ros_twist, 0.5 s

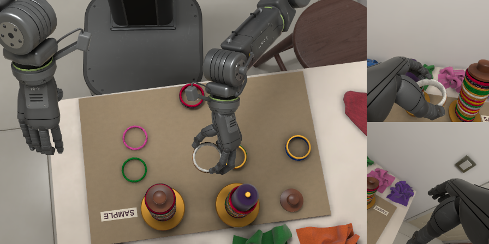R 563 -80 469, 0 0 -100, 100 0 0, 81, tips 13 -10 103, 18 89 104, 3 90 105, -11 90 102, -24 88 86. L 584 182 232, 40 -48 -78, -81 -58 -6, 55, tips 13 -6 105, 20 -70 106, 5 -77 105, -8 -35 49, -18 -34 44. Camera 802 122 1370, -25 1 -97, 2 100 1

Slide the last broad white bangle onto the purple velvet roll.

right_twist: {linear: {x: 0.000, y: 0.001, z: 0.000}, angular: {x: 0.00, y: 0.00, z: 0.00}}
right_gripper: {position: 0.081}
right_thumb: {thumb_x: 0.000, thumb_y: 0.000, thumb_z: 0.000}
right_index: {index_x: 0.000, index_y: 0.000, index_z: 0.000}
right_middle: {middle_x: 0.000, middle_y: 0.000, middle_z: 0.000}
right_ring: {ring_x: 0.000, ring_y: 0.000, ring_z: 0.000}
right_little: {little_x: 0.000, little_y: 0.000, little_z: 0.000}
left_twist: {linear: {x: 0.120, y: 0.127, z: 0.046}, angular: {x: 0.00, y: 0.00, z: 0.00}}
left_gripper: {position: 0.041}
left_thumb: {thumb_x: 0.000, thumb_y: 0.000, thumb_z: 0.000}
left_index: {index_x: 0.000, index_y: 0.000, index_z: 0.000}
left_middle: {middle_x: 0.000, middle_y: 0.000, middle_z: 0.000}
left_ring: {ring_x: 0.000, ring_y: 0.000, ring_z: 0.000}
left_little: {little_x: 0.000, little_y: 0.000, little_z: 0.000}
